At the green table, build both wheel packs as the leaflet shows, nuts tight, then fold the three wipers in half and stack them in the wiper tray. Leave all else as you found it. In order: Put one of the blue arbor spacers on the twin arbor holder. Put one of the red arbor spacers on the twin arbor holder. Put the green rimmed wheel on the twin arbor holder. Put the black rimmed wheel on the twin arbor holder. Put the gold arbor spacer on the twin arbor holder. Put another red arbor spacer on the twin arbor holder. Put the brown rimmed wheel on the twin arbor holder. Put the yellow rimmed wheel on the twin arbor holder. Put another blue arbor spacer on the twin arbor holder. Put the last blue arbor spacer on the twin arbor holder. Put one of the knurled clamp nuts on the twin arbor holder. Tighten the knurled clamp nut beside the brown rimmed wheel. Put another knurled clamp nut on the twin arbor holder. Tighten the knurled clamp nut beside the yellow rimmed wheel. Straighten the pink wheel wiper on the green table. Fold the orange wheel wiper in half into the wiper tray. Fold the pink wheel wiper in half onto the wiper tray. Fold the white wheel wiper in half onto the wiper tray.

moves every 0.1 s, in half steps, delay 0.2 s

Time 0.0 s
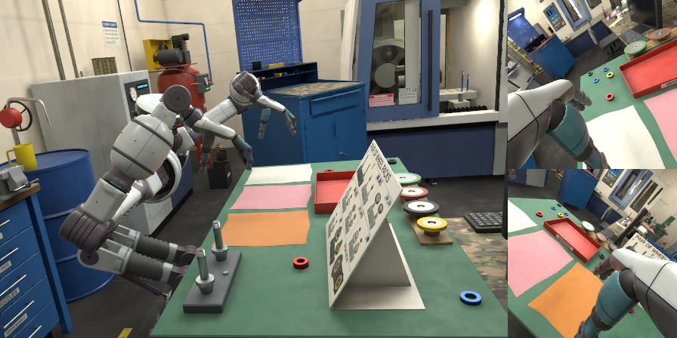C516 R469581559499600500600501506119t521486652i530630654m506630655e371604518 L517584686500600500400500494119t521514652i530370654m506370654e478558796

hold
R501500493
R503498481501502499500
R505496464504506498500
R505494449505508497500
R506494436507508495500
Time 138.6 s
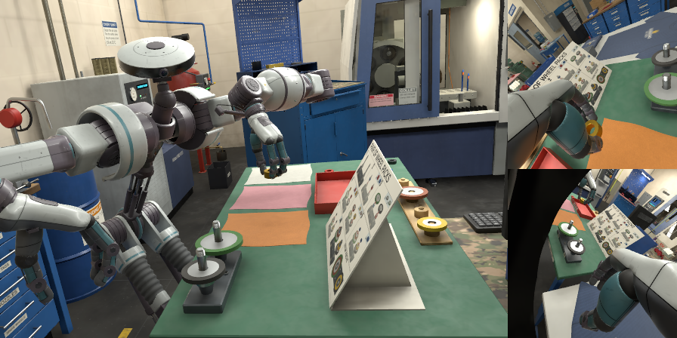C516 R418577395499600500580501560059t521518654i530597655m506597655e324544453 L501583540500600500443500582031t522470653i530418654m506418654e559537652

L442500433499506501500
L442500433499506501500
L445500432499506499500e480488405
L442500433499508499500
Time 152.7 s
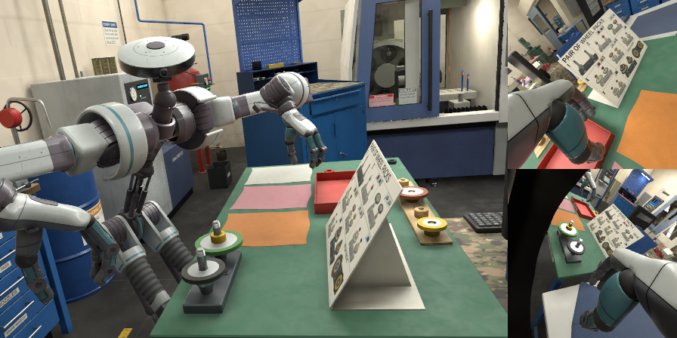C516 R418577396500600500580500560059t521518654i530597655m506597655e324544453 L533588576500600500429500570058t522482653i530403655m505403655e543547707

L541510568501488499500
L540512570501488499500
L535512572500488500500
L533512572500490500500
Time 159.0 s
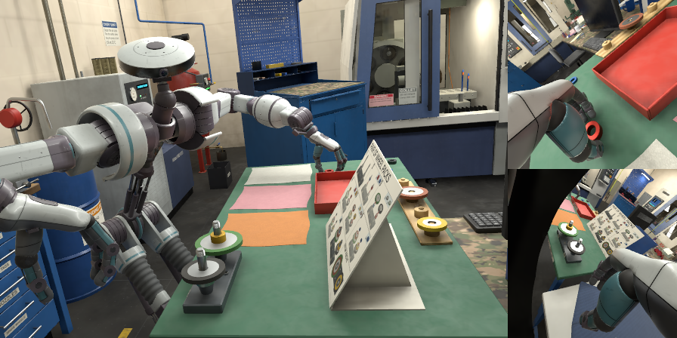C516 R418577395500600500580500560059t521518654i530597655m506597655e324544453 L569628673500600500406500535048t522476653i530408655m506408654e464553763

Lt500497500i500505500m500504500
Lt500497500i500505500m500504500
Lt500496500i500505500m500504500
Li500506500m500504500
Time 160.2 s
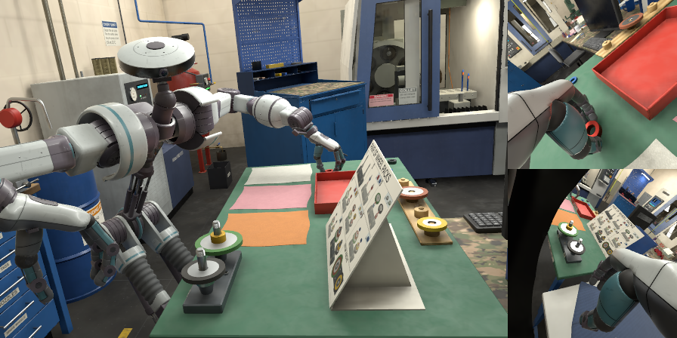C516 R418577396500600500580500560059t521518654i530597655m506597655e324544453 L569628673500600500406500535032t522470653i530418655m505417654e464553763

hold
hold
L500498500501500501500
L499494501
L500490500
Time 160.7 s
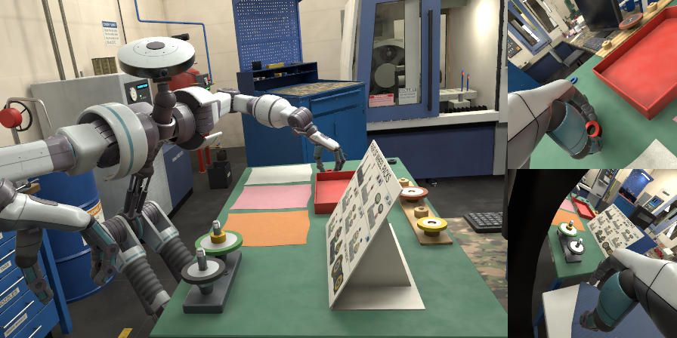C516 R418577395500600500580500560059t521518654i530597655m506597655e324544453 L569628673500600500406500535032t522470653i530418655m506417654e464553763

L500486500
L500482500
L500476500
L500468500
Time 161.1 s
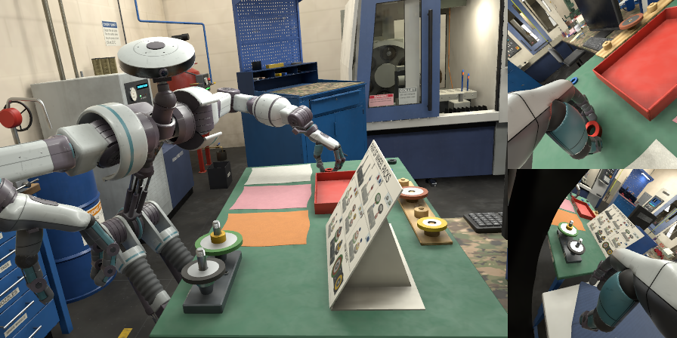C516 R418577396500600500580500560059t521518654i530597655m506597655e324544453 L569626673500600500406499535032t522470653i530418655m506417654e464552763

L501462499
L500462500e493506502
L500474500e497508500
Le500500500
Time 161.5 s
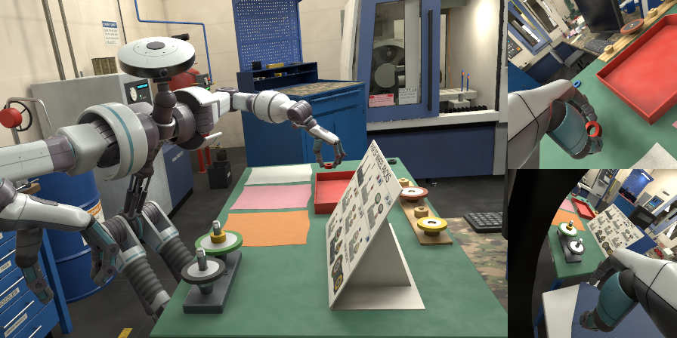C516 R418577396500600500580500560059t521518654i530597655m506597655e324544453 L569620673500600500406500535032t522470653i530418655m506417654e463551763

hold
hold
hold
hold
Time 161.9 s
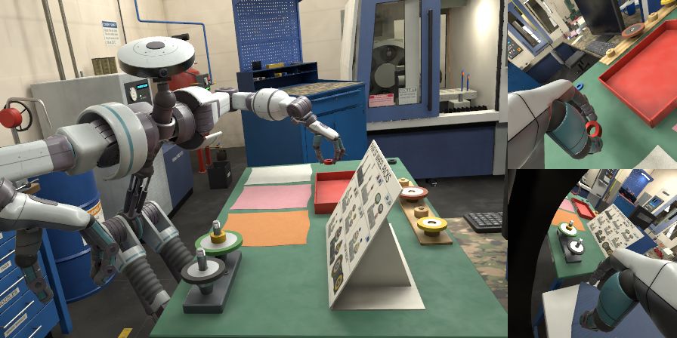C516 R418577396500600500580500560059t521518654i530597655m506597655e324544453 L569617673500600500406500535032t522470653i530418655m506417654e462552763

L498492490
L497486476500502500500
L493476459500504500500
L491468447500506500500e534506492
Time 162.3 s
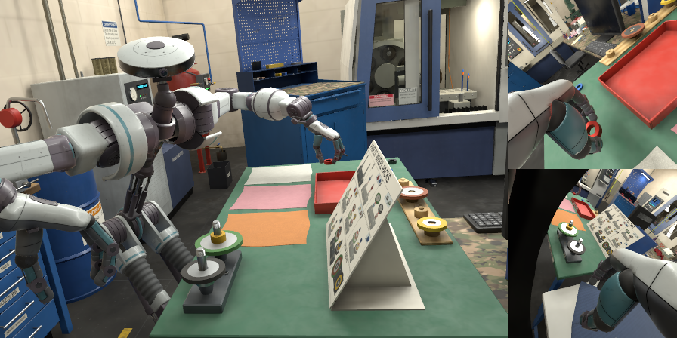C516 R418577396500600500580500560059t521518654i530597655m506597655e324544453 L568616672500600500406500535032t522470653i530418655m506417654e463551763

L489460437500506500500e539508492
L489458428500506500500e552504487
L484460424500508500500e554502484
Re500500500 L483458423500508500500e560502481
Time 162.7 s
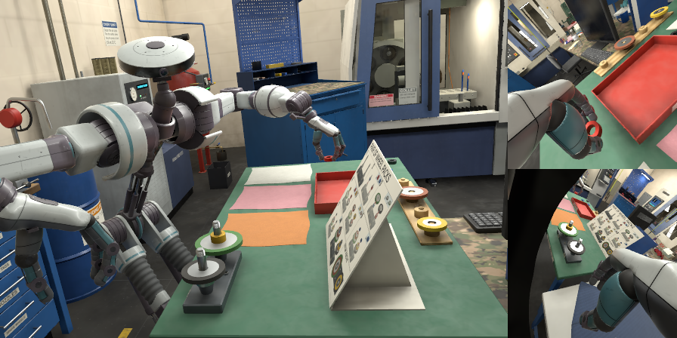C516 R418577396499600500580501560059t521518654i530597655m506597655e324543453 L567609660500600500408500539032t522470653i530418655m506417654e469552761

L480464423499508501500t501491498i500506499m500503499e561504479
L481462422499508501500e567500476
L477472423500510500500
L477472421500512500500
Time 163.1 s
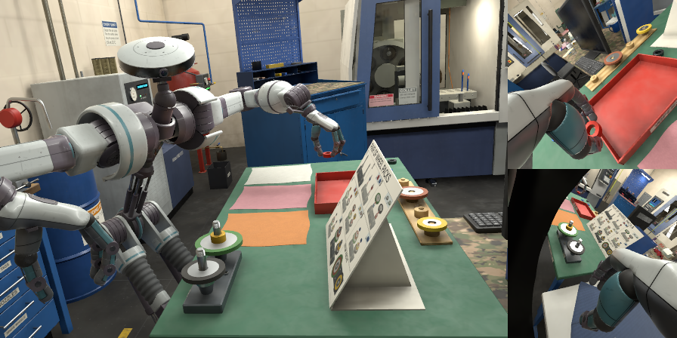C516 R418577395500600500580500560059t521518654i530597655m506597655e324543453 L563600644500600500410500544032t522470653i530418655m506417654e482553758

L474474421500514500500
L473474419499514501500t501493499i500505499
L470478420499514501500
L470480420500514500500
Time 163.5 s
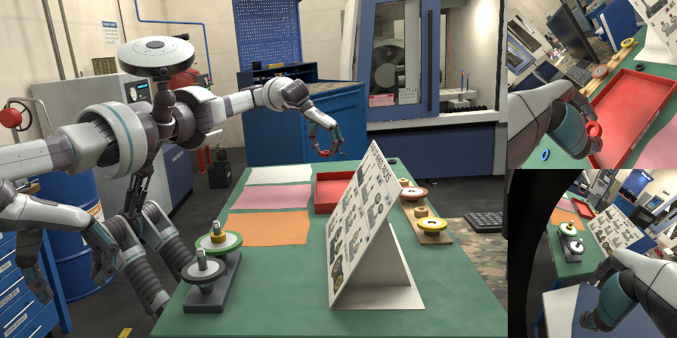C516 R418577395499600500580501560059t521518654i530597655m506597655e324543453 L558595628500600501414500552032t522470653i530418655m506417654e496552751

L468482421500514500500
L467482420500514500500
L468482418499514501500
L468482418499512501500
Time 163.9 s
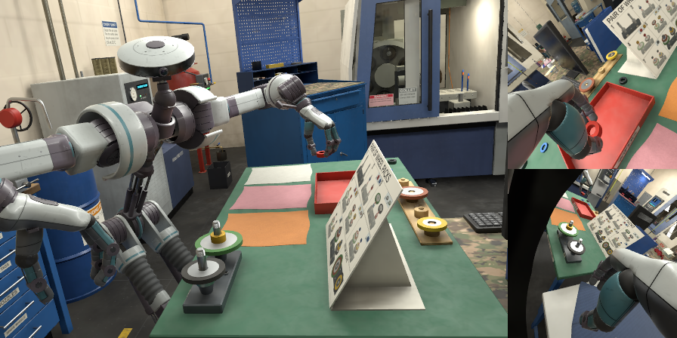C516 R418577396499600500580501560059t521518654i530597655m506597655e324543453 L552590611500600501420500560032t522470653i530418655m506417654e511550742

L467482420499512501500
L466484421500514500500
L466484421499514499500e565486424
L463486421500514500500
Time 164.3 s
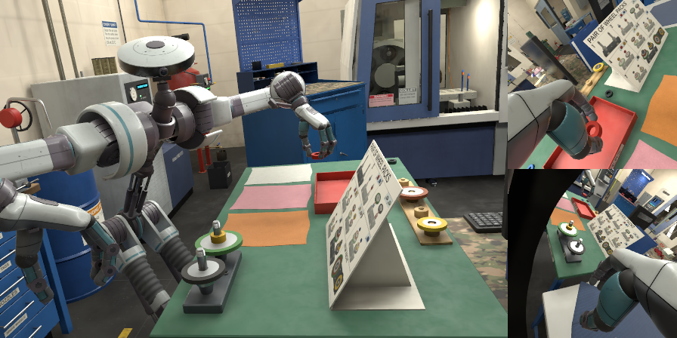C516 R418577396499600500580501560059t521518654i530597655m506597655e324543453 L545587594499600500426499567032t522470653i530418655m506417654e526549729

L460486422500512500500
L460490422499512501500
L459492423497510500500
L457494425e547486408
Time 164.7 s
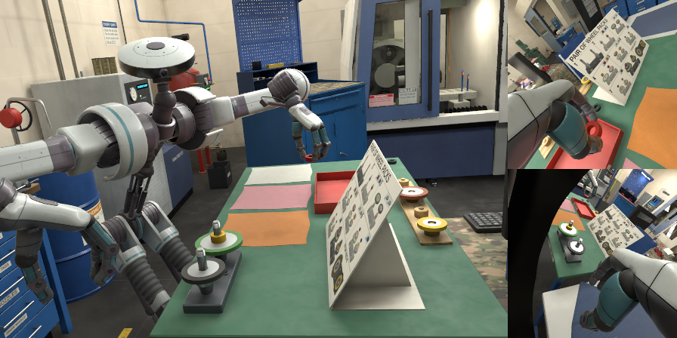C516 R418577395499600500580501560059t521518654i530597655m506597655e324544453 L537584578500600501432499574032t522470653i530418655m506417654e540547712

L455494425500504500500e545482404
L455496425500506500500t502491498e540484401
L452496425e535486397
L449500428500504500500e531488393
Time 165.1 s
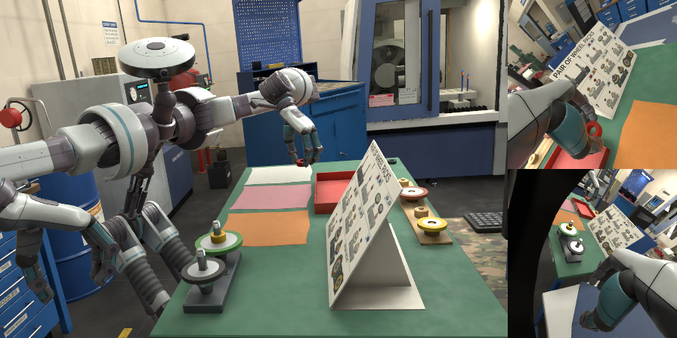C516 R418577396499600500580501560059t521518654i530597655m506597655e324544453 L528583562500600500436500577032t522470653i530418655m506417654e550544693

L449500428500506500500t501493499e525486397
L449502428t500492498i499506498e521488398
L450498426497504500500e514488397
L449500428497506500500e508490398
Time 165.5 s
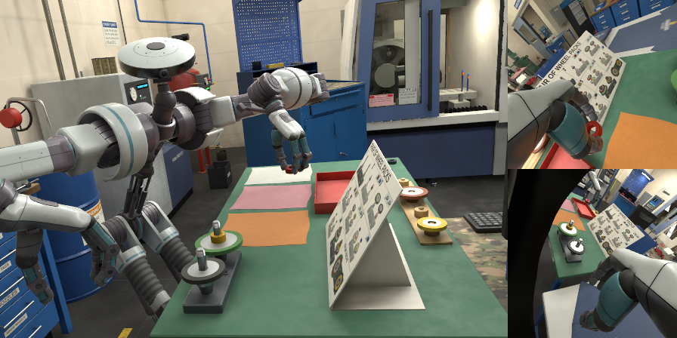C516 R418577395499600500580501560059t521518654i530597655m506597655e324544453 L518583546500600501439499579032t523470653i530418655m506417654e557541671

L449498428
L449500428500506500500
L450500426500506500500
L450500426e491492399
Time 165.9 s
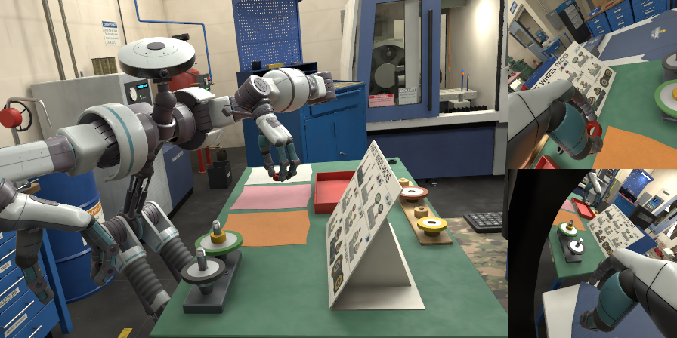C516 R418577396499600500580501560059t521518654i530597655m506597655e324544453 L508582531499600500441500581032t523470653i530418654m506417654e560539650

L449500428500504500500e489488404
L449500428499506499500e485488409
L449502428497506500500e481496410
L450498426497504500500e478490411
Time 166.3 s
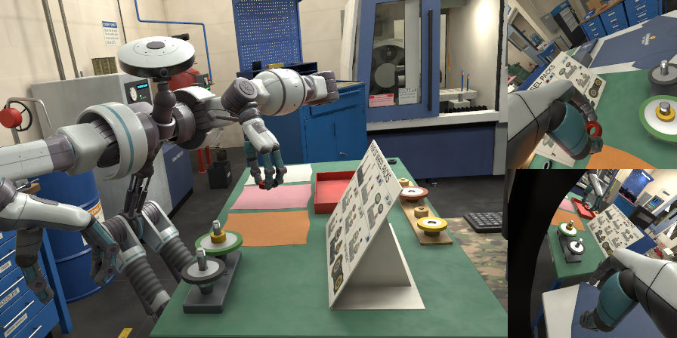C516 R418577396499600500580501560059t521518654i530597655m506597655e324543453 L497583516500600501444499583032t522470653i530418654m506417654e559537628

L449500428500504500500t500490498m500503499
L449500428500504500500t500492499i500505499
L449498428497506500500
L449500428497506500500e464498420
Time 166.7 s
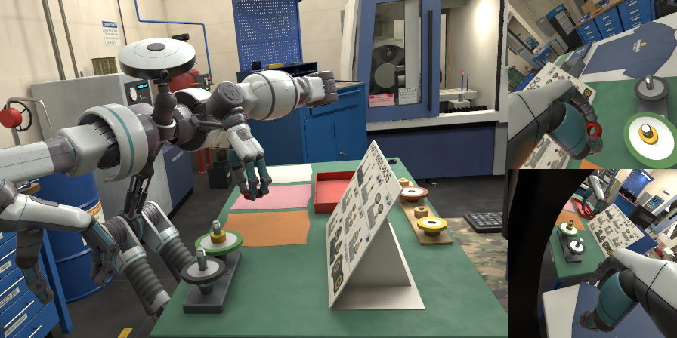C516 R418577395499600500580501560059t521518654i530597655m506597655e324545453 L487583500500600501447499585032t522470653i530418654m506417654e554536609

L449500428t501490498i500506499e463490424
L449498428500504500500t501489498i500507499
L449502428500506500500m500504499
L450502426497506500500i499507498
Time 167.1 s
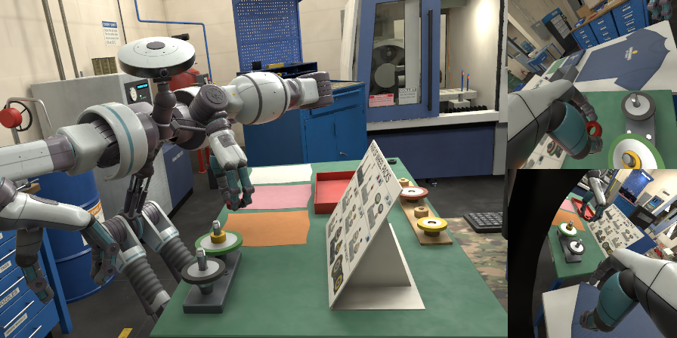C516 R418577396499600500580501560059t521518654i530597655m506597655e324544453 L476583485500600500449499586032t522470653i530418655m506417654e547534592

L452500428497504500500e455500433
L452500431497504500500e452496436
L455498436499504499500e455494442
L460500443497504500500e460494451
